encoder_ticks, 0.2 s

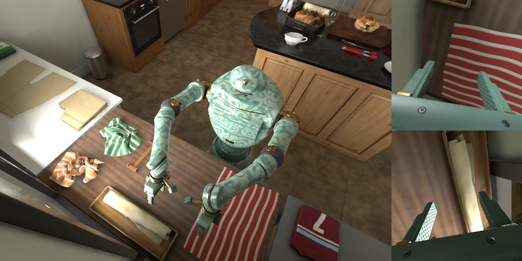R joints 125 7 -114 42 -97 94 -86, 714 -129 1043, 29 0 -96, 96 -1 29, 68. L joints 123 2 -115 36 -97 95 -89, 717 107 1037, 28 1 -96, -96 1 -28, 68. Torso joints 231. Base. Camera 886 144 1920, -51 -28 -81, -50 87 2
3467,2132,749,2529,946,3113,1068,68,3450,2070,738,2455,950,3131,1040,68,231,0,0,2048

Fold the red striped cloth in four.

3468,2133,749,2532,946,3113,1069,68,3451,2072,739,2460,950,3130,1042,68,231,-13,51,2047
